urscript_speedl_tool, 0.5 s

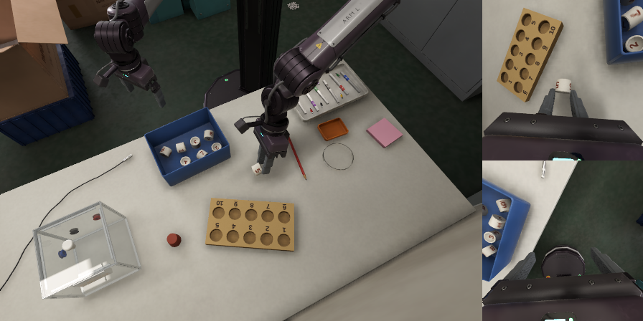R -305 650 531, 0 100 0, -87 0 49, 110. L 41 689 314, -15 91 -38, -31 32 89, 29. Camera 745, -3 90 43, 100 3 0

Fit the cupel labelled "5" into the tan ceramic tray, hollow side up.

speedl(in_tool([0.000, 0.000, 0.000, 0.00, 0.00, 0.00]), a=5) # right
rq_move(0) # right
speedl(in_tool([-0.002, -0.078, 0.018, 0.11, -0.30, 0.65]), a=5) # left
rq_move(208) # left
